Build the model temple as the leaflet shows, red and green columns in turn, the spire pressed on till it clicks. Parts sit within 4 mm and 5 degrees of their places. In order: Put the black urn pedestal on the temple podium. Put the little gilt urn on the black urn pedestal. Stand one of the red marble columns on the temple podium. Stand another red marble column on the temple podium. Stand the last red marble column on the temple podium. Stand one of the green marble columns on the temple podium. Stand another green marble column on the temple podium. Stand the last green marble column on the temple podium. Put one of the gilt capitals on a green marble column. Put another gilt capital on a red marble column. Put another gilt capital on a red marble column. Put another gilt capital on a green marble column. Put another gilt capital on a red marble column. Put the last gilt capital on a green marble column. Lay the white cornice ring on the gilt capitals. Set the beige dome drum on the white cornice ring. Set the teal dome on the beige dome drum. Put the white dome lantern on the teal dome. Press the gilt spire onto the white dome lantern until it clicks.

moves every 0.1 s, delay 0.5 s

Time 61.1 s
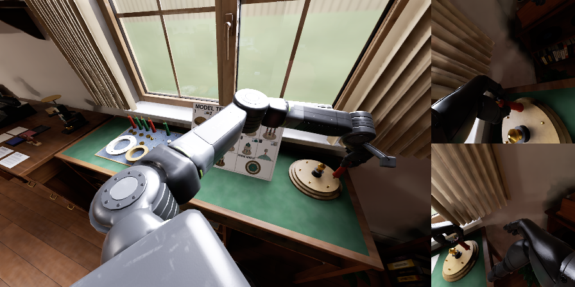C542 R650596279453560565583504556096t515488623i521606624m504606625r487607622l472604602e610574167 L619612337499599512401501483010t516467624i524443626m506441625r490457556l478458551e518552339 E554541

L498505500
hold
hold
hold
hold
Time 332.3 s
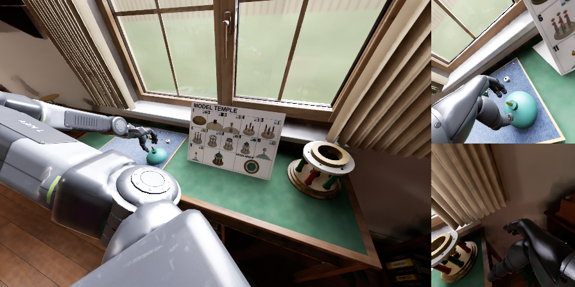C542 R650595279453560565583504556096t515488623i521606624m504606625r487607622l472604602e611574167 L412620380500600500478500402046t515484624i524423625m506423625r490459566l478461560e396521299 E554541

hold
hold
hold
hold
hold
L501507499t500495500i499505500m500505500
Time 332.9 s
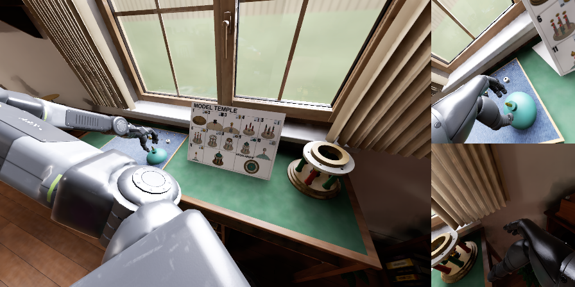C542 R650595279453560565583504556096t515488623i521606624m504606625r487607622l472604602e611574167 L413620380500600500478500402046t515484624i524423625m506423625r490459566l478461560e397520300 E554541

L502516499
L502519499m500505500
L501515499t499497500i500504500m500505500
L500507500t499497500i500504500m500505500
Lt500497500i500504500m500505500
Lt500497500i500504500m500505500
Lt500497500i500504500m500505500
Lt500497500i500504500m500505500
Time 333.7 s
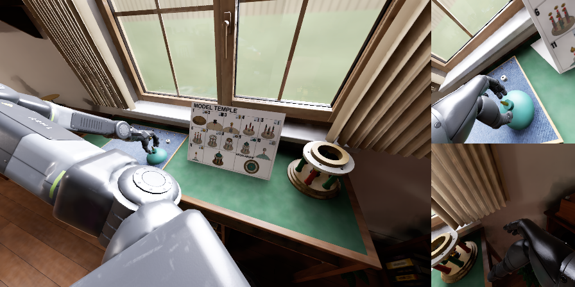C542 R650595279453560565583504556096t515488623i521606624m504606625r487607622l472604602e611574167 L413625380500600500478500402037t516480624i523427625m506428625r490459566l478461560e398521303 E554541

Lt500496500i500504500m500505500
L501499499i500504500m500501499
Lt500496500i500504500m500500499
Lt500501500i501500500m500501499
Lt501494499i500502499m500505499r500500499l501500499
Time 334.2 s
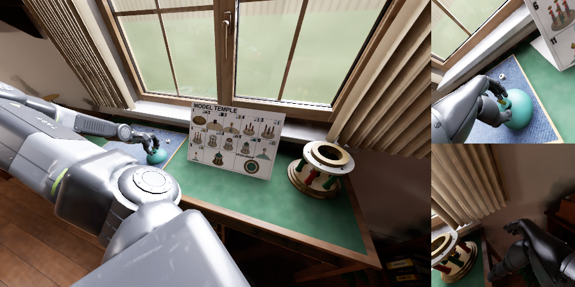C542 R650595279453560565583504556096t515488623i521606624m504606625r487607622l472604602e611574167 L413627380500600500478500402026t515476624i523433625m506435625r490459566l478461560e398522304 E554541

Lt501488497i499505498m500508498r500500497l501500497
Lt501487497
L501496500t501487497i499506499m500508498r500500497
L501492500m500508497r500500497l500500498
L501488500i499506498l500500498
